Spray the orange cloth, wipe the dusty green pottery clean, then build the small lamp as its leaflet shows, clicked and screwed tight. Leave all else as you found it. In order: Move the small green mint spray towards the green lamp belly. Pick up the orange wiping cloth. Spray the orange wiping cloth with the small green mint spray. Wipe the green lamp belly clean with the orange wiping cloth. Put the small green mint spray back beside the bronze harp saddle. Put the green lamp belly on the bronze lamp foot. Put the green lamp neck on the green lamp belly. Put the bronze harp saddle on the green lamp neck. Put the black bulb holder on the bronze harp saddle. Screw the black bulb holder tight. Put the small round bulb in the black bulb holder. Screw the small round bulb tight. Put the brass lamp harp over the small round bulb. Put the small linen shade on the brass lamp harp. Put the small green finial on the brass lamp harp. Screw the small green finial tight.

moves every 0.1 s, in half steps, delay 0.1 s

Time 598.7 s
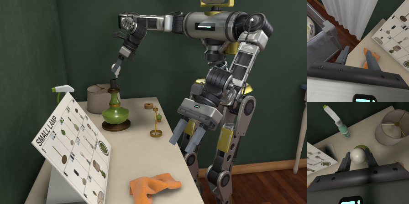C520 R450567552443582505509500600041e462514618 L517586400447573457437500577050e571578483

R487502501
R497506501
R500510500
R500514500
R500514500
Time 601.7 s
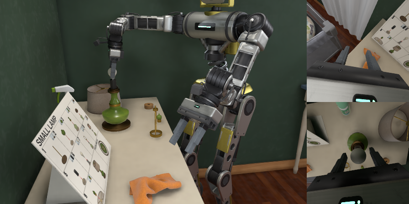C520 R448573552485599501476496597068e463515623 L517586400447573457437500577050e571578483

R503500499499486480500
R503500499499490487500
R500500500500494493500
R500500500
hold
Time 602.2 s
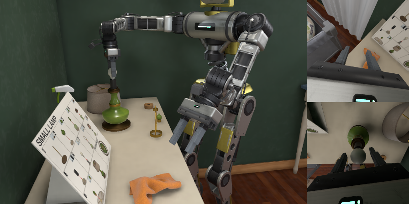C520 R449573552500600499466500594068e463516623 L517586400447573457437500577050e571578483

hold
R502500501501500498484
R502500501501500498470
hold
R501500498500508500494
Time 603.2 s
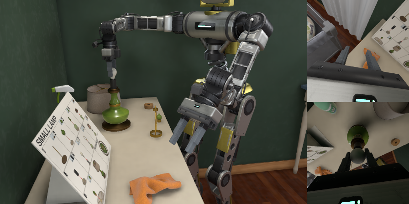C520 R449573552500600500529500596041e463516623 L517586400447573457437500577050e571578483

R501502498502610501500
R501502498500608500500
R501502498500608500500e500498500
R501502498500610500500
R501502498500610500500
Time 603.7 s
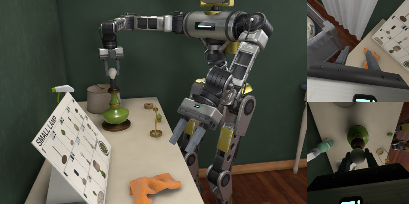C520 R449573552500600500597500524041e463515623 L517586400447573457437500577050e571578483

R501502498500610500500e500498500
R501502498500610500500
R501502498500610500500
R501502498500608500500e500496500 Le500502500
R501502498500608500500
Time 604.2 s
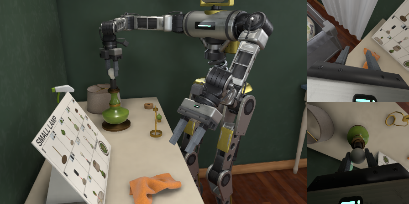C520 R449573552500600500570500429041e463515623 L517586400447573457437500577050e571577484

R501502498500610500500
R501502498500610500500
R501502498500610500500e502494501
R501502498500610500500
R501502498500608500500
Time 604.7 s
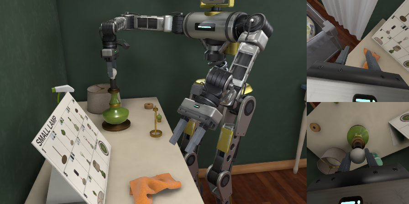C520 R449573552500600500474500403041e463514623 L517586400447573457437500577050e571578483

R501502498500608500500
R501502498500610500500
R501502498500610500500
R501502498500602500500e500492500
R501502498500562500500
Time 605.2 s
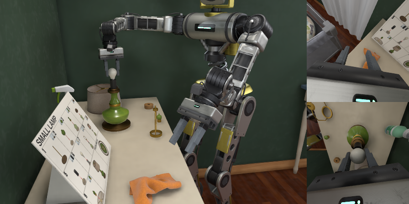C520 R449573552500600500404500472041e463515623 L517586400447573457437500577050e571579483

R501500498500522500500
hold
hold
R500500500500500500500
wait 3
R500500500500500500511
hold
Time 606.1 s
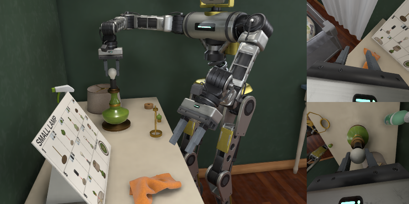C520 R449573552500600500400500491041e463514623 L517586400447573457437500577050e571578483

hold
R500500500
R500500500500496500500
R500500500500462500500
R500500500500418500500
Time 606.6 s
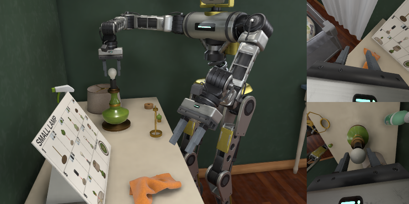C520 R449573552500600500401500490052e463514623 L517586400447573457437500577050e571578483

R500500500500396500500
R500500500500392500500e499498497
R500502500500390500500
R500500500500390500500
R500500500501390498500
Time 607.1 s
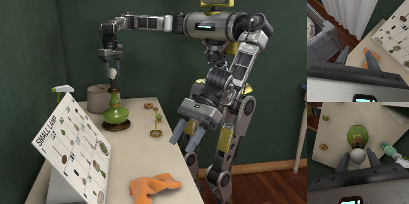C520 R449573552500600500447500415052e463514623 L517586400447573457437500577050e571578483

R500500500501390498500e499496497
R500500500500390500500
R500500500500392500500
R500500500500392500500
R500500500500390500500e499498497
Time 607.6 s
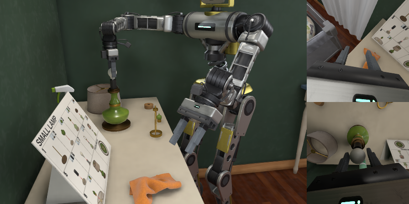C520 R449573552500600500546500411052e463515623 L517586400447573457437500577050e571578483

R500500500500390500500
R500500500498390499500
R500500500500392500500
R500500500500392500500e500498500
R500500500500390500500
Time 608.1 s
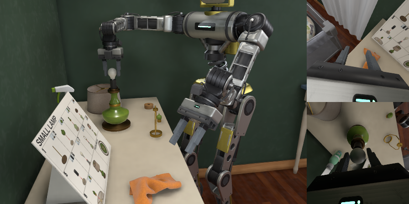C520 R449573552500600500600500495052e463515623 L517586400447573457437500577050e571578483

R500500500500390500500
R500502500500390500500
R500500500500394500500e500496500 Le500502500
R500500500500428500500
R500498500500472500500
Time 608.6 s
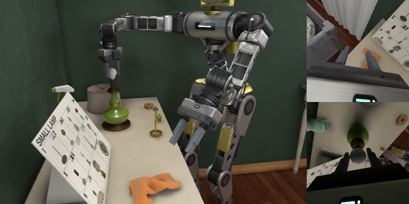C520 R449573552500600500556500583052e463515623 L517586400447573457437500577050e571578484

R500500500
R500500500500500500486
hold
hold
R500500500500500500494
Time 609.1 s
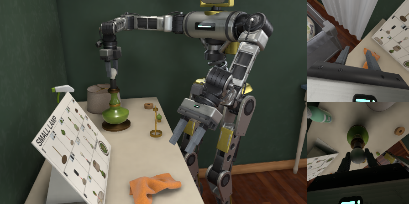C520 R449573552500600500545500589041e463515623 L517586400447573457437500577050e571578483

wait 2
R500500500500504500500
R500500500500538500500
R500500500500582500500
R500500500500604500500
R500500500500608500500e500498500
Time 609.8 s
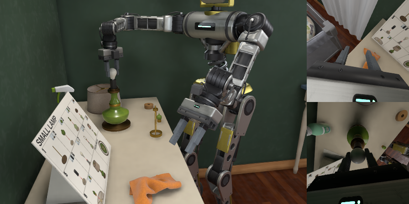C520 R449573552500600500576500564041e463515623 L517586400447573457437500577050e571578483

R500500500500608500500
R500500500500610500500
R500500500500610500500e501494498
R500500500500610500500
R500500500500610500500
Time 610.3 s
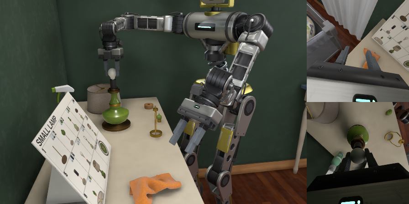C520 R449573552500600500594500467041e463515623 L517586400447574457437500577050e571578483

R500500500500610500500
R501500498500610500500
R503500499502608501500e499494497
R503500499500608500500
R503500499501610498500
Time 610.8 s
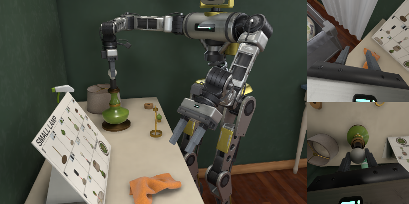C520 R449574552500600500520500402041e463515623 L517586400447573457437500577050e571579483

R501500498501610498500
R501500498500610500500e499494497
R501500498502608501500
R501500498500608500500
R501500498500610500500
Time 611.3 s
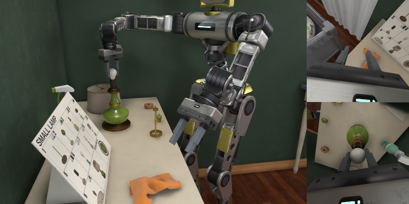C520 R449574552500600500426500433041e463514623 L517586400447573457437500577050e571578483

R501500498500608500500e499496497
R501500498500572500500
R501500498500528500500
hold
hold
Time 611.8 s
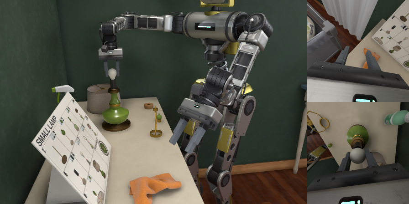C520 R449574552500600500400500491041e463514623 L517586400447573457437500577050e571578483

R501500498500500500511
hold
hold
hold
R500500500500496500500
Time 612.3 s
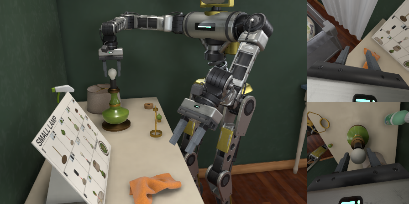C520 R449574552500600500400500491052e463514623 L517586400447573457437500577050e571578483

R500500500498462499500
R500500500498418499500
R499500502500396500500
R500500500502392501500e499496494
R500500500500390500500
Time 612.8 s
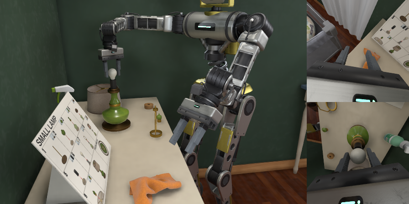C520 R449574552500600500424500435052e463515623 L517586400447573457437500577050e571578483

R500500500500390500500
R500500500500392500500
R500500500501392498500e499498497
R500500500501390498500
R500500500500390500500
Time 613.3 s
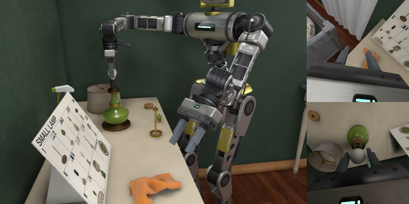C520 R449574552500600500517500401052e463515623 L517586400447573457437500577050e571578483

R500502500500390500500
R500500500500390500500e500498500
R500500500500392500500
R500500500500392500500
R500500500500390500500e499498497
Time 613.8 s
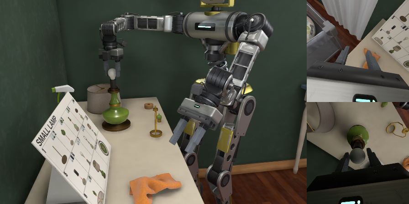C520 R449574552500600500593500464052e463515623 L517586400447573457437500577050e571578483

R500500500500390500500
R500500500500390500500
R500500500500392500500
R500500500500392500500e500500500
R500500500500394500500
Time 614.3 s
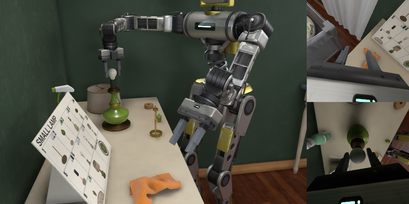C520 R449574552500600500578500562052e463516623 L517586400447573457437500577050e571578483

R500500500500428500500
R499500502500470500500
hold
R500500500500500500484
hold
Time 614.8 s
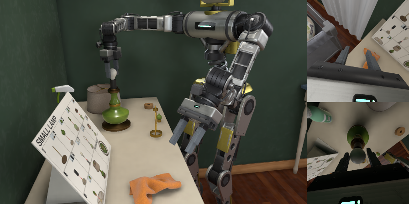C520 R449574552500600500544500590052e463516623 L517586400447573457437500577050e571578484

hold
R500500500500502500491
R500500500500504500500
R500500500500538500500
R500500500500580500500e500494500 Le500502500
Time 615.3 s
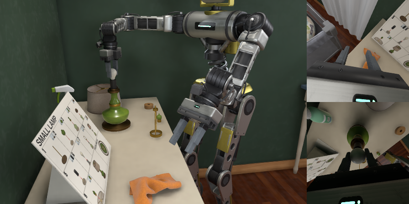C520 R449574552500600500549500587041e463516623 L517586400447573457437500577050e571577484

R500500500500604500500
R500500500500608500500
R500500500500610500500
R500500500500610500500e499498497
R500500500500610500500
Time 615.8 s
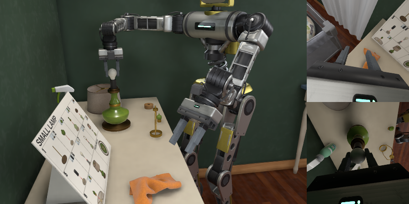C520 R449574552500600500600500508041e463516623 L517586400447573457437500577050e571578483

R500500500500610500500
R500500500500610500500e501496498 Le500502500
R500500500500608500500
R501500498500608500500
R503500499500610500500e499498497
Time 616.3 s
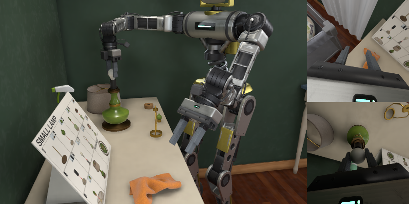C520 R449574552500600500558500418041e463515623 L517586400447573457437500577050e571578483

R503500499500610500500
R503500499500610500500
R501500498500610500500e499498497
R501500498501608498500
R501500498500608500500
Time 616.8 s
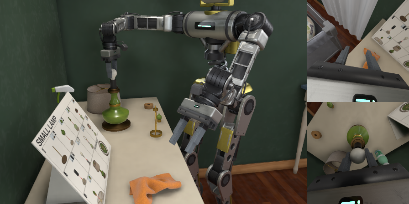C520 R449574552500600500459500409041e463515623 L517586400447573457437500577050e571577484

R501500498500610500500e499498497
R501500498501612498500
R500500500500612500490
R500500500500578500490
R499500502500534500490
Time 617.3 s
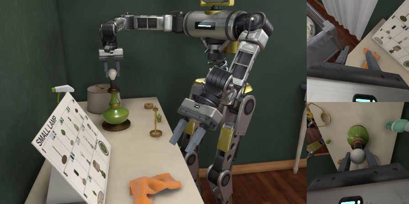C520 R449574552500600500402500483042e463515623 L517586400447573457437500577050e571577484

hold
hold
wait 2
R502500501500502500527
hold
hold
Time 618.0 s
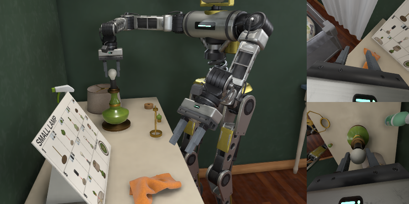C520 R449574552500600500401500489062e463515623 L517586400447573457437500577050e571577484

R500500500
R498490499
R498466499
R504446498499498502484
R513438492494492506500
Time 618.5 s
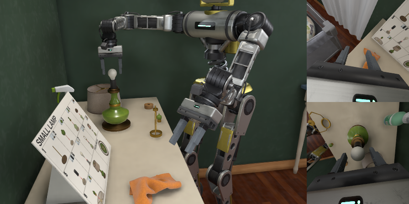C520 R449569552500600500401500490068e463514623 L517586400447573457437500577050e571577484

R525444481486484510500
R545460465476472515500
R563480453468462519500
R578496444465456520500
R588512441466456516500e503508509
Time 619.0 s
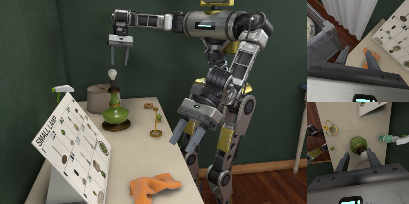C520 R461558543489597478407482468052e465512627 L517586400447573457437500577050e571577484

R593530440469462506500
R593548444473472497500
R588564451481482489500
R576566462487490484500
R554556473492498483500e498568477
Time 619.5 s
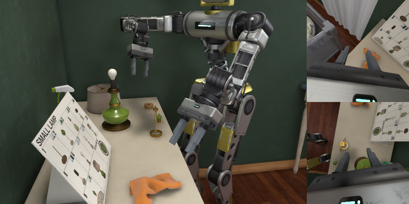C520 R485570529499588453418472449052e464518624 L517586400447573457437500577050e571577484

R537544484497504483500e508592488
R529540488498506484500e517598492
R527540489498506484500e523590494
R528544490501510481500e532596495
R530548491501516477500e548608496
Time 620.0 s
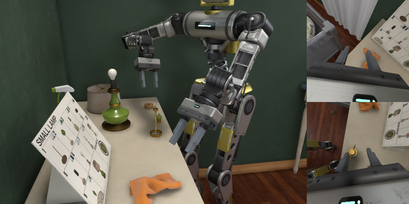C520 R495582525510586451413484453052e466540620 L517586400447573457437500577050e571577484

R529552493502518475500e560608499
R521550497503516481500e554580502
R512544501502508489500e533540505
R504530501501504496500
R503514499
